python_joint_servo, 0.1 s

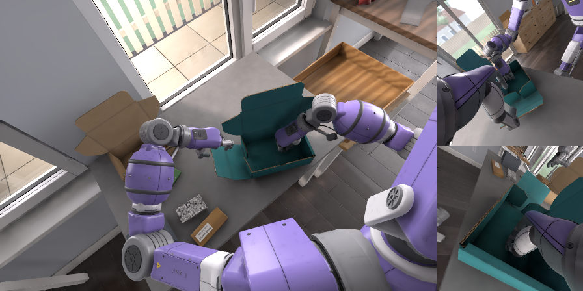R joints 70 28 -53 103 68 -76 -34, 440 -2 15, 0 -5 -100, 2 100 -5, 0, tips 15 43 122, 18 52 123, 7 45 63, -10 43 56. L joints 63 60 -21 102 110 -89 -61, 435 244 154, 0 -15 -99, 2 99 -15, 32, tips 16 -15 108, 16 -79 108, 6 -44 74, -10 -41 66. Torso joints 386. Base. Camera 129 220 795, 46 2 -89, -23 -96 -14
right.servo_j([1.224, 0.483, -0.928, 1.791, 1.184, -1.323, -0.586])
right.gripper.move(0.000)
right.move_thumb(0.015, 0.043, 0.122)
right.move_index(0.018, 0.052, 0.123)
right.move_middle(0.007, 0.045, 0.063)
right.move_ring(-0.010, 0.043, 0.056)
left.servo_j([1.106, 1.043, -0.375, 1.778, 1.913, -1.560, -1.071])
left.gripper.move(0.032)
left.move_thumb(0.016, -0.015, 0.108)
left.move_index(0.016, -0.079, 0.108)
left.move_middle(0.006, -0.044, 0.074)
left.move_ring(-0.010, -0.041, 0.066)
torso.move(0.386)
base.move(0.000, 0.000, 0.000)

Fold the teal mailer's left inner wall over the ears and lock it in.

right.servo_j([1.209, 0.481, -0.937, 1.769, 1.175, -1.307, -0.605])
right.move_thumb(0.017, 0.056, 0.117)
right.move_index(0.019, 0.042, 0.118)
left.servo_j([1.111, 1.039, -0.378, 1.772, 1.911, -1.563, -1.071])
left.gripper.move(0.039)
left.move_thumb(0.018, -0.009, 0.117)
left.move_index(0.015, -0.087, 0.119)
left.move_middle(0.007, -0.044, 0.074)
